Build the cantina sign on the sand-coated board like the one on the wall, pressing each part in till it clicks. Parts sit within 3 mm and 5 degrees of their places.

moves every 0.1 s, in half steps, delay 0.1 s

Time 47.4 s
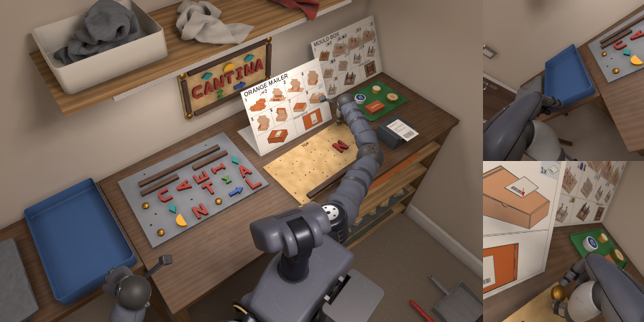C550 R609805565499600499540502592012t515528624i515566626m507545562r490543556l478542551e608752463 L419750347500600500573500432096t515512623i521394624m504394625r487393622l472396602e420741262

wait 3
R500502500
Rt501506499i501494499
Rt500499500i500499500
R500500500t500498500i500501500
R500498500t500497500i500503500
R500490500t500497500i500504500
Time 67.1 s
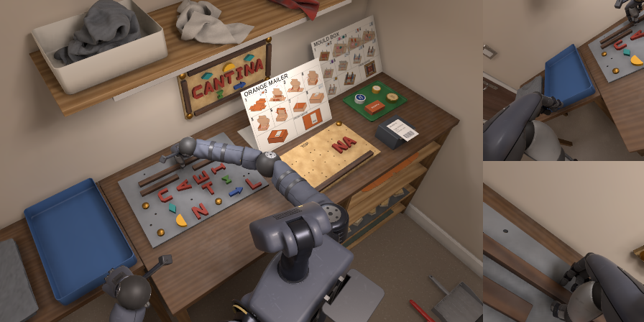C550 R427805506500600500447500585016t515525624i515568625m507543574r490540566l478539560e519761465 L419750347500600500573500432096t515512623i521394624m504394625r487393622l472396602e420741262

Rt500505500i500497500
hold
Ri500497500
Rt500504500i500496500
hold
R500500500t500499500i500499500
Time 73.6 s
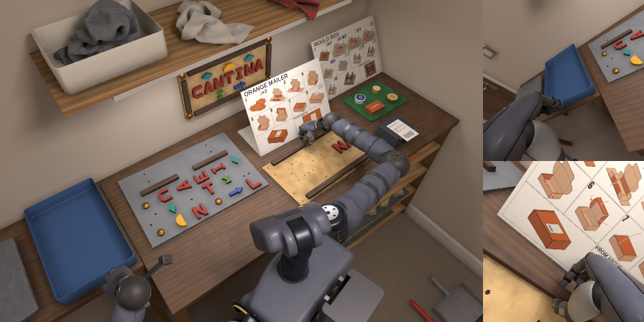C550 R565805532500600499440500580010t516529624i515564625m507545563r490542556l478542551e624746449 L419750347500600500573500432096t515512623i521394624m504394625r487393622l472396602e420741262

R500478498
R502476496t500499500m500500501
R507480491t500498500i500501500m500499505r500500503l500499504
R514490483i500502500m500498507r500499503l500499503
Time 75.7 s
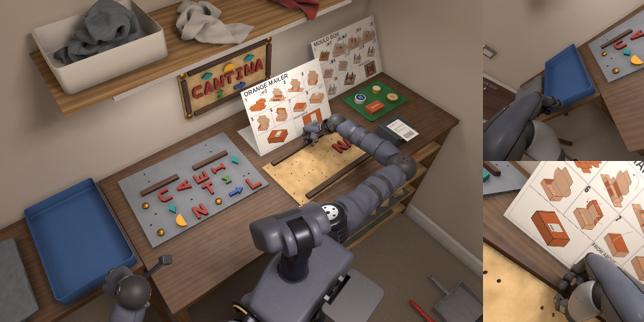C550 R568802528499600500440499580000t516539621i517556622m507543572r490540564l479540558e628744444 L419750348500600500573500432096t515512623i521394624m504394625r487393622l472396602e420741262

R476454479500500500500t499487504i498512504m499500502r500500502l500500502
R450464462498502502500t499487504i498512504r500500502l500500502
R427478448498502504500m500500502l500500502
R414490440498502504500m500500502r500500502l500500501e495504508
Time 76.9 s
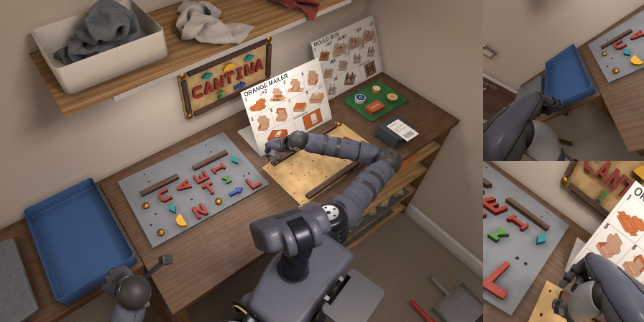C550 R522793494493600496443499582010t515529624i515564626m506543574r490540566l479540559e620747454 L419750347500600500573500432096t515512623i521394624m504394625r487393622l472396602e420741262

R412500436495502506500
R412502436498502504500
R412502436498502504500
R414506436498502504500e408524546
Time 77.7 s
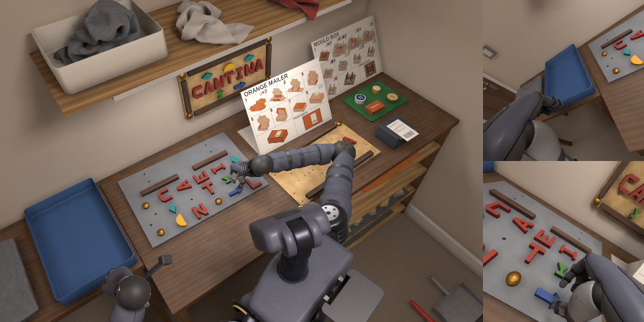C550 R488797469487599492446499584010t515529624i515564626m506543574r490540566l479540559e587758473 L419750347500600500573500432096t515512623i521394624m504394625r487393622l472396602e420741262

hold
R500500500
hold
R500502500
R500510500
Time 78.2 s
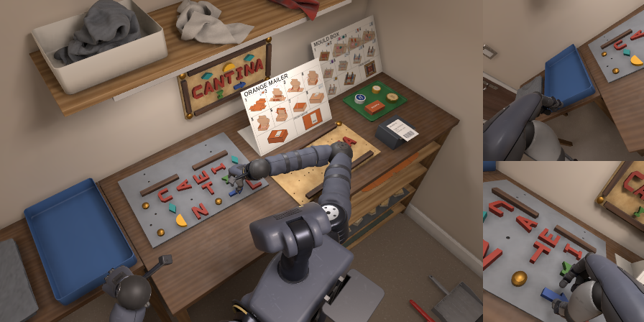C550 R487799468486599492446499584010t515529624i515564626m506543574r490540566l479540559e585760474 L419750347500600500573500432096t515512623i521394624m504394625r487393622l472396602e420741262

R502520500498502500500
R502526498
R500526498
R500520500
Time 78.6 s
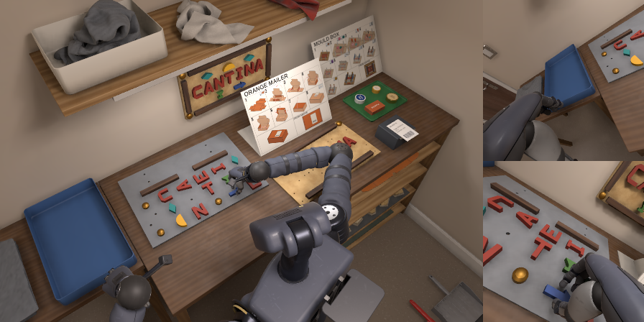C550 R487803468487599491447500585010t515529624i515564626m506543574r490540566l479540559e585761474 L419750347500600500573500432096t515512623i521394624m504394625r487393622l472396602e420741262

R500514500
hold
hold
R500500500
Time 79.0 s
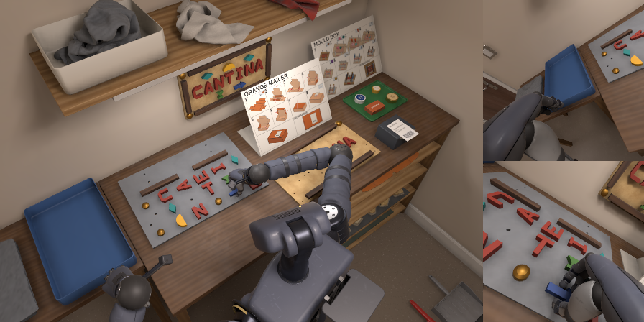C550 R487806468486599491447500585010t515529624i515564626m506543574r490540566l479540559e585762473 L419750347500600500573500432096t515512623i521394624m504394625r487393622l472396602e420741262

hold
Rt500505500i500495500
hold
Rt500505500i501494500
Rt500505500i501494500
Rt500502499i500496499
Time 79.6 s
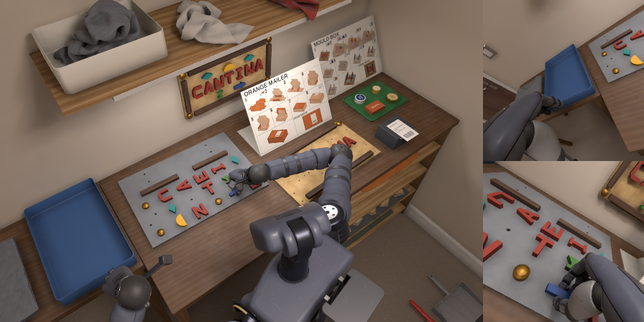C550 R487806468486599491447500585003t515533625i516560626m506543574r490540566l479540559e585762473 L419750347500600500573500432096t515512623i521394624m504394625r487393622l472396602e420741262

Rt501508497i501491497m500500498r500501498l500500499
Rt501514495i502486494m500500497r500500497l501500497
Rt502516494i503486494m500500497
R500498500t502516495i503485495m500500497r500500497
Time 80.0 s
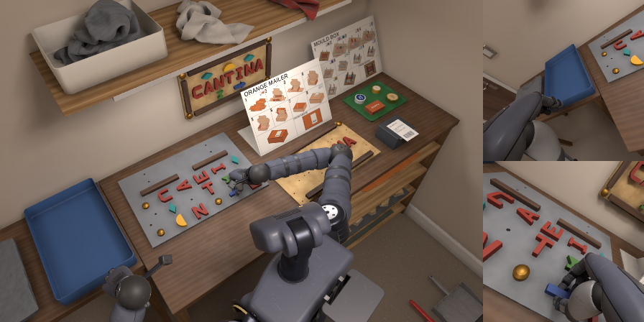C550 R487806468487599491447500585002t515534624i516558625m506543572r490540564l479540557e585762473 L419750348500600500573500432096t515512623i521394624m504394625r487393622l472396602e420741262

R500490500m500500497r500500497l500500498
R500480500i502485494m500500497l500500498
R504464504m500500497r500500497l500500498
R513454511m500500497l500501498
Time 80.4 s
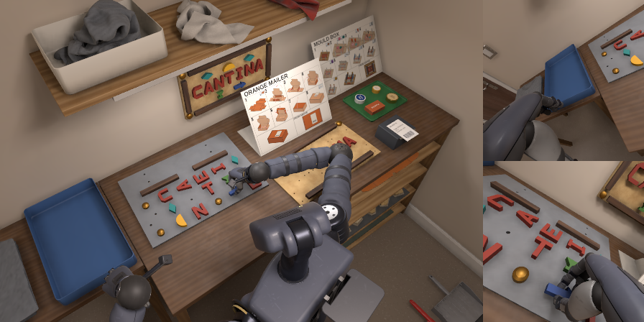C550 R487803468486599491447500585001t515535624i517558626m506543569r490540561l479540555e585761473 L419750348500600500573500432096t515512623i521394624m504394625r487393622l472396602e420741262

R534452534500498500500
R558460557500496500500m500500497r500501498l500501498
R577476569498496500500
R587490568498496500500
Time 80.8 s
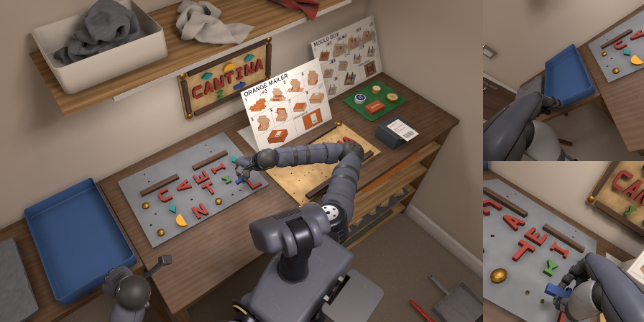C550 R496794477487599491445500584001t515535624i517558625m506544565r490540558l478541553e594757471 L419750347500600500573500432096t515512623i521394624m504394625r487393622l472396602e420741262

R592496558500496500500m500501498r500501498l500501499
R597498551500496500500
R600498541500496500500
R605498534r499502499e576468428
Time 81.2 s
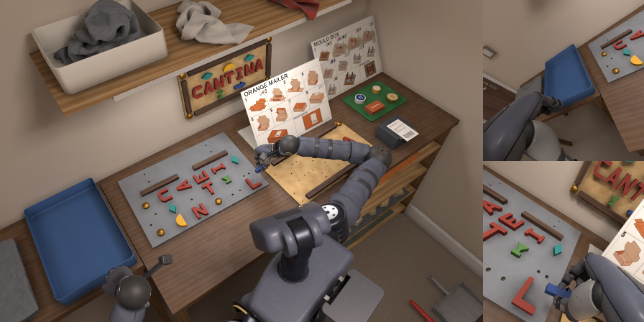C550 R516793489487599490443501582001t515535624i517558625m506545563r490541556l478542551e614750459 L419750347500600500573500432096t515512623i521394624m504394625r487393622l472396602e420741262

R606498528500498500500
R606498522
R609500518498498498500
R609498514
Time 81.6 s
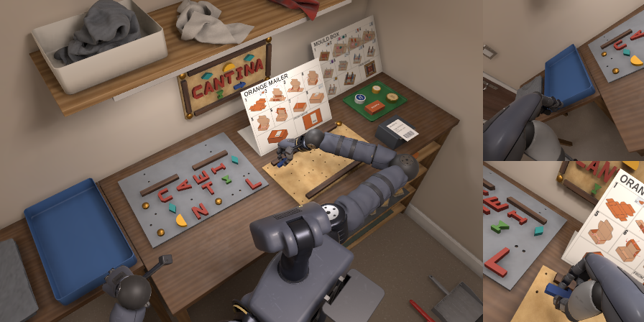C550 R539792495487599490442501581002t515535624i517558625m506545563r490543556l478542551e629743443 L419750348500600500573500432096t515512623i521394624m504394625r487393622l472396602e420741262

R609500512e538492428
R609500512
R609500512500498500500
R609500512
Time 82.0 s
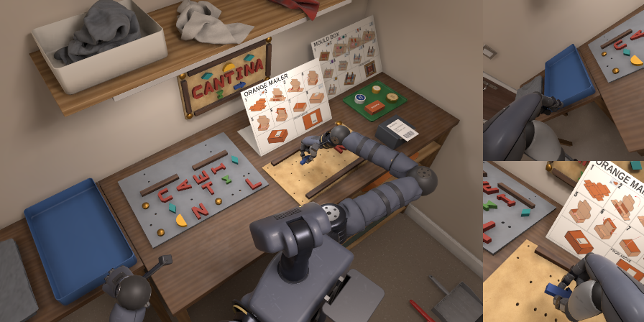C550 R563792498487599489441501581002t515535624i517558625m506545563r490543556l478542551e637740427 L419750347500600500573500432096t515512623i521394624m504394625r487393622l472396602e420741262

R607502514
R607502518
R606508524t503515495
R600516525
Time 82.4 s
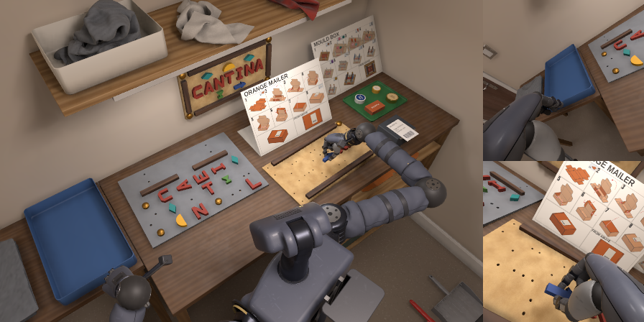C550 R586793501487599489441501581002t515535624i517558625m506545563r490543556l478542551e641741416 L419750347500600500573500432096t515512623i521394624m504394625r487393622l472396602e420741262

R574528518
R545534511
R519524506
hold
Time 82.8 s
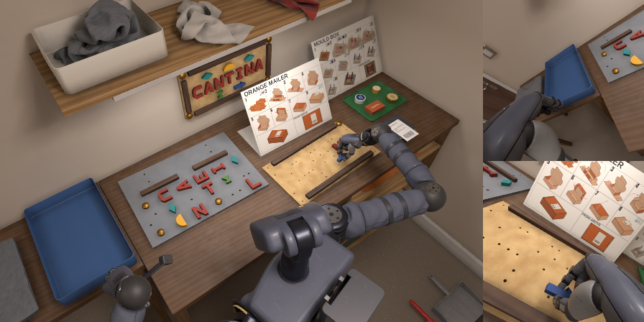C550 R600799504487599489441502581002t516535624i517558625m506545563r490543556l478542551e642745415 L419750348500600500573500432096t515512623i521394624m504394625r487393622l472396602e420741262

hold
hold
hold
R500508498502504500500
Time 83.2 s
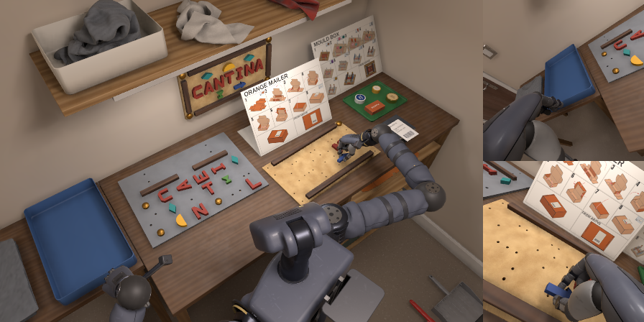C550 R600799504488599489441502581002t516535624i517558625m506545563r490543556l478542551e642745415 L419750347500600500573500432096t515512623i521394624m504394625r487393622l472396602e420741262

R500516496502506500500
R500518496
R500516500500502500500
R500514504
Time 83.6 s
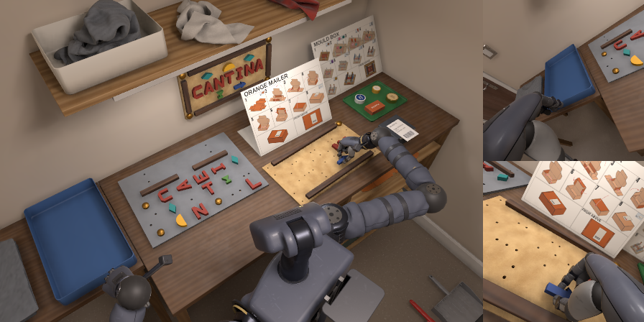C550 R601802504487599490443501582002t516535624i517558625m506545563r490543556l478542551e642746414 L419750347500600500573500432096t515512623i521394624m504394625r487393622l472396602e420741262

R500512504
R500512502
R500512500
hold
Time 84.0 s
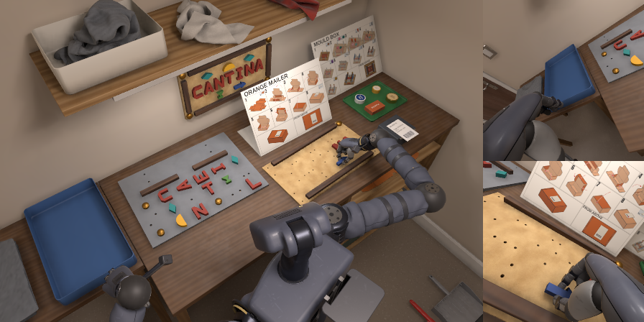C550 R600805505487599490443501582002t516535624i517558625m506545563r490543556l478542551e642746415 L419750347500600500573500432096t515512623i521394624m504394625r487393622l472396602e420741262

hold
hold
Rt502508498i501492498
R500498500t501500500i500499500
R500496500t500498500i500501500
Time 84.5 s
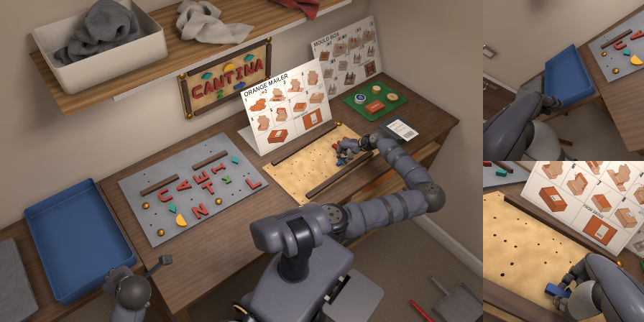C550 R601805505487599490443501582002t516534624i517559626m506545563r490543556l478542551e642746415 L419750347500600500573500432096t515512623i521394624m504394625r487393622l472396602e420741262

R500494500500500498500t500497500i500502500
R498488500497500492500i500503500
R498480500496500483500t500498500
R498476500494498479500t500499500m500500501r500499501l500500501
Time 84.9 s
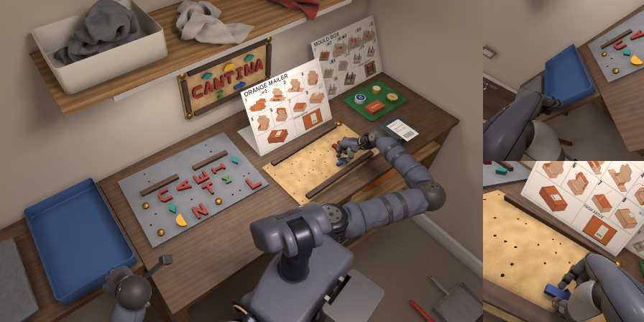C550 R601803505491599489443504582007t516531624i516561626m506545563r490543556l478542551e641745416 L419750347500600500573500432096t515512623i521394624m504394625r487393622l472396602e420741262

R502478496494498477500i499502500m500500502r500498504l501498503
R509488491494498477500m500499507r500499503l501497504e495480508
R516498486494498479500t499499500m500499505r500499506l500499504
R513508489m500498505l500500503
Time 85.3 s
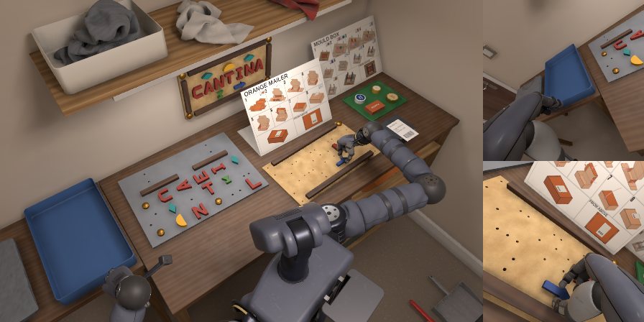C550 R602800503508599485444517581008t516530624i516564626m506544567r490541559l478540554e640739418 L419750347500600500573500432096t515512623i521394624m504394625r487393622l472396602e420741262

R507512495m500499504r500500504l500500503
R502518498500500500500r500500502
R500524498r500500502l501500502
R502532498i499501500m500501502
